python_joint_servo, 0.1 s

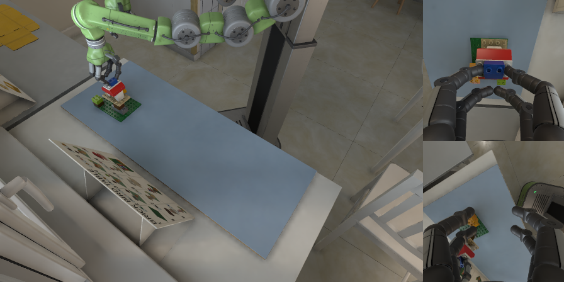R joints -8 22 78 14 119 149 -65, 596 -123 248, 0 0 -100, -98 -21 0, 59, tips 18 -38 146, 18 38 146, -18 38 146, -18 -38 146. L joints -10 53 22 30 131 133 2, 685 88 191, 0 0 -100, 76 65 0, 31, tips 18 24 145, 18 -23 146, -18 -7 141, -18 8 141. Torso joints 659. Base. Camera 557 963 919, -20 -55 -81, -96 27 6
right.servo_j([-0.143, 0.382, 1.359, 0.239, 2.079, 2.601, -1.129])
right.gripper.move(0.059)
right.move_thumb(0.018, -0.038, 0.146)
right.move_index(0.018, 0.038, 0.146)
right.move_middle(-0.018, 0.038, 0.146)
right.move_ring(-0.018, -0.038, 0.146)
left.servo_j([-0.180, 0.932, 0.383, 0.529, 2.281, 2.328, 0.031])
left.gripper.move(0.031)
left.move_thumb(0.018, 0.024, 0.145)
left.move_index(0.018, -0.023, 0.146)
left.move_middle(-0.018, -0.007, 0.141)
left.move_ring(-0.018, 0.008, 0.141)
torso.move(0.659)
base.move(0.000, 0.000, 0.000)

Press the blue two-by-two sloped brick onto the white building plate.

right.move_thumb(0.018, -0.037, 0.147)
right.move_index(0.018, 0.038, 0.147)
left.servo_j([-0.179, 0.934, 0.382, 0.528, 2.282, 2.326, 0.032])
left.gripper.move(0.045)
left.move_thumb(0.018, 0.031, 0.146)
left.move_index(0.018, -0.029, 0.146)
left.move_middle(-0.018, -0.024, 0.145)
left.move_ring(-0.018, 0.024, 0.145)
